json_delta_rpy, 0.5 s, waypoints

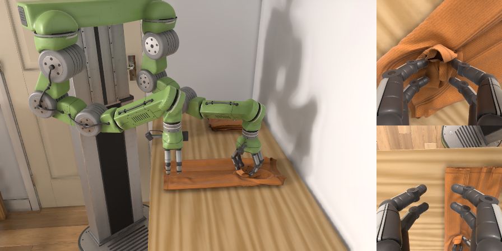R 379 15 910, 0 0 -100, -81 59 0, 41, tips 18 -28 147, 18 28 146, -18 28 146, -18 -28 146. L 474 314 812, 0 0 -100, -97 -26 0, 36, tips 18 26 147, 18 -26 147, -18 -26 147, -18 26 147. Base. Camera 1112 -545 1554, -67 58 -46, 65 76 0

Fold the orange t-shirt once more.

{"right": {"position": {"x": 0.1, "y": 0.2, "z": 0.0}, "thumb": {"thumb_x": 0.0, "thumb_y": -0.2, "thumb_z": 0.0}, "index": {"index_x": 0.0, "index_y": 0.5, "index_z": 0.1}, "middle": {"middle_x": 0.0, "middle_y": -0.1, "middle_z": -0.1}, "ring": {"ring_x": 0.0, "ring_y": 0.4, "ring_z": 0.0}}, "left": {"position": {"x": 0.0, "y": -0.1, "z": -6.1}, "rotation": {"roll": 0.4, "pitch": -0.2, "yaw": 0.5}, "grip": 0.15, "thumb": {"thumb_x": 0.0, "thumb_y": -10.5, "thumb_z": 0.0}, "index": {"index_x": 0.0, "index_y": 9.1, "index_z": 0.0}, "middle": {"middle_x": 0.0, "middle_y": 8.2, "middle_z": 0.0}, "ring": {"ring_x": 0.0, "ring_y": -8.2, "ring_z": 0.0}}}
